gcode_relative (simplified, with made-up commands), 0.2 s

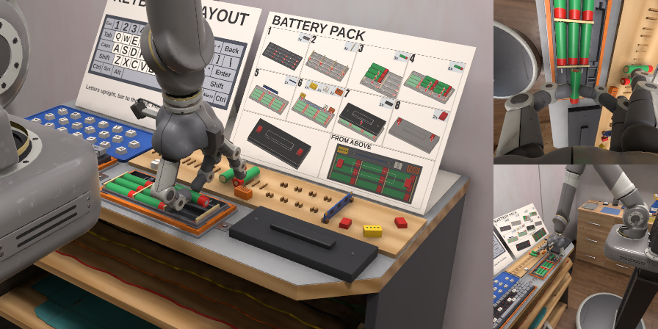R 506 75 48, 19 8 -98, 98 -4 19, 10, tips 0 -19 158, 30 104 172, 0 15 160, -30 97 175. Base. Camera -289 -550 589, 76 49 -43, 55 -83 2

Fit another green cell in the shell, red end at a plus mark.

G91 G1 X0.3 Y1.4 Z-5.2 A0.0 B0.0 C0.4 S0.0
